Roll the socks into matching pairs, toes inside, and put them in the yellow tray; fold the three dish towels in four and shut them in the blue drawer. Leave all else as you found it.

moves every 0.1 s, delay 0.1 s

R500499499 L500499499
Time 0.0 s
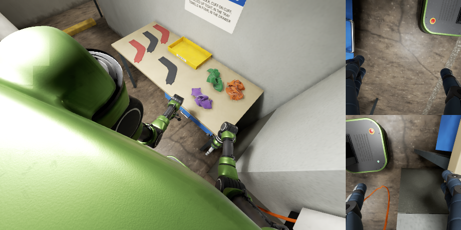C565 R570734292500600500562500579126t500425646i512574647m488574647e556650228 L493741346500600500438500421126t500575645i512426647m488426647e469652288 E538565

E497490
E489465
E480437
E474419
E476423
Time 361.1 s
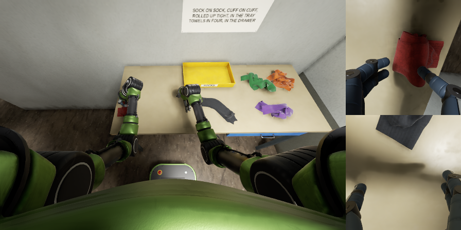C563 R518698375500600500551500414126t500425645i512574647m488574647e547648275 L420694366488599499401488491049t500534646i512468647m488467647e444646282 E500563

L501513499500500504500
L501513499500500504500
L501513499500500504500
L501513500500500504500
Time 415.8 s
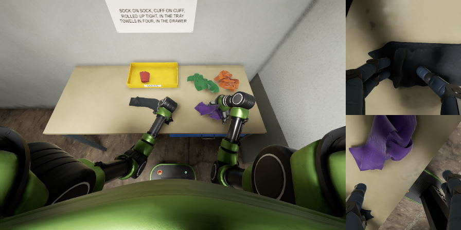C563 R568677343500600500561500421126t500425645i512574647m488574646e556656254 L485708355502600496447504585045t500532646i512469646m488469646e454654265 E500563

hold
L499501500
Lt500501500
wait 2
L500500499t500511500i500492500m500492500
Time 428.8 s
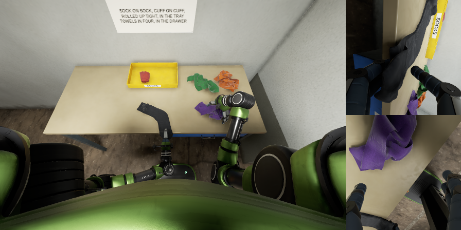C563 R568677344500600500561500421126t500425645i512574647m488574646e556656254 L487709321496545589498411545031t500525645i512476647m488477647e421653238 E500563

Li500500499
Li500501500
hold
hold
Li500501500
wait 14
L500500498499499500500t500495500i500505500m500506500
L500501498
L500502497498498500500t500495500i500505500m500506500
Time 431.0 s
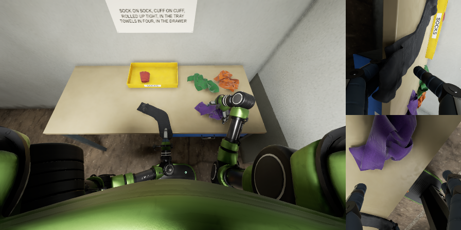C563 R568677344500600500561500421126t500425645i512574647m488574646e556656254 L487709321496546589498411545033t500526645i512475647m488475647e421653238 E500563

L500502497497498500500t500495500i500505500m500506500
L500502498497498500500t500495500i500505500m500506500
L501502498497498500500t500495500i500505500m500506500
L501502498497498500500t500495500i500505500m500506500
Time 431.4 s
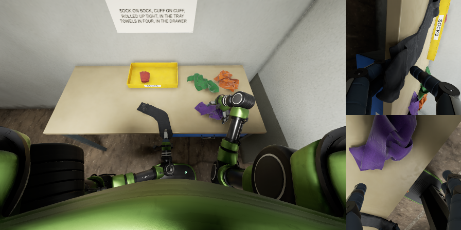C563 R568677344500600500561500421126t500425645i512574647m488574646e556656254 L487710321494548588497412548020t500519645i512481647m488483647e422653239 E500563

L501502497497498500500t500495500i500505500m500506500
L500502497497498500500t500495500i500505500m500506499
L500502497498498500500t500495500i500505500m500506499
L500502498498498499500t500495500i500505500m500506500
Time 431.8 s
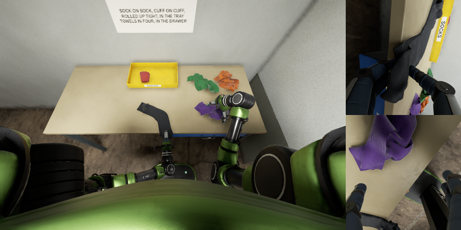C563 R568677344500600500561500421126t500425645i512574647m488574646e556656254 L488711320493551586496414551008t500513645i512487647m488490647e422654239 E500563

L500502498498498499500t500495500i500505500m500505500
L500502498497497499500t500494500i500506500m500506500
L500501498497497500500t500493499i500506499m500502499
L500500499497497500500t500498499i500507499
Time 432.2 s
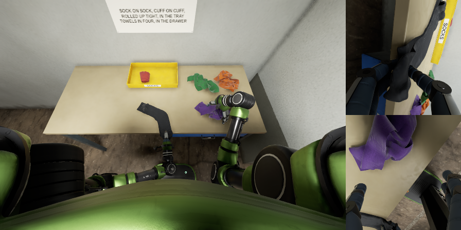C563 R568677344500600500561500421126t500425645i512574647m488574646e556656254 L488712320491553584494415552002t500511647i512490648m488493648e423654240 E500563

L500499499497498500500i500508498
L500499499497498500500i500509498
L500499499t500491496i500506497m500506497
Lt500482492i500511494m500512495
